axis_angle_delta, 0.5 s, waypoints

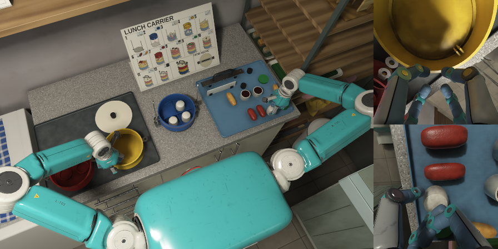R 338 -474 41, 3 10 -99, 68 -74 -6, 49, tips 0 -31 123, -17 0 78, 0 32 123, 11 0 102. L 339 261 83, 1 -1 -100, 3 -100 1, 28, tips 0 21 123, 21 0 122, 0 -21 123, -20 0 123. Base. Camera -93 126 1156, 40 -17 -90, -38 -93 0

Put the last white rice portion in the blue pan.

right position: 0.0 0.0 -0.8; rotation: 0.19 -0.95 -0.25 0.1; gripper: 4.3; thumb: 0.0 0.5 0.0; index: 0.0 0.0 0.1; middle: 0.0 -0.2 0.1; ring: 0.3 0.0 -0.4
left position: 0.0 0.0 0.1; gripper: 2.8; index: 0.1 0.0 0.0; middle: 0.0 -0.1 0.0; ring: -0.1 0.0 0.0
base: 0.0 0.0 0.0
